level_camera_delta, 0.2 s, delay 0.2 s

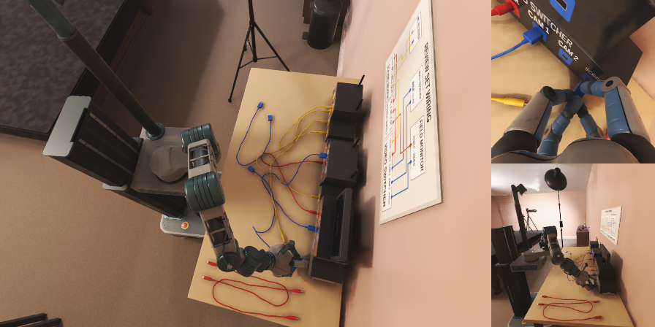R 93 1037 14, 64 77 2, -15 16 -98, 1, tips 0 -10 158, 31 0 157, 0 10 157, 8 0 142. Base. Camera 1064, -9 92 38, 100 10 0

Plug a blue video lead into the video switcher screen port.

R505499499501501500499t500504498i500500500m500493496r499500502 B500500500
